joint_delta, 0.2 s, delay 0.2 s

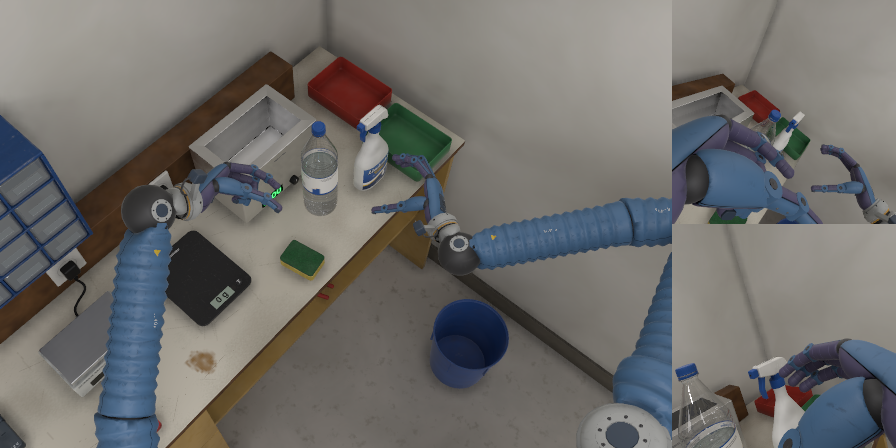R joints 65 85 -80 132 -9 -73 161, 663 -495 1058, 92 15 -37, 27 -92 30, 110, tips 15 -21 141, 23 104 143, 6 104 142, -10 105 137. L joints 81 10 -57 71 -68 69 -136, 738 -230 1245, -71 -58 -40, -69 67 26, 28, tips 16 -11 144, 15 -71 142, 6 -35 80, -8 -32 71. Torso joints 387. Camera 218 196 2272, 33 -38 -86, -75 -66 1

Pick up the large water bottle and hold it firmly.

R454408509458434379604499t500500500i500500499m500500500r500500500 L465455539426560518426498t499499500i500500500m500501501r500500500
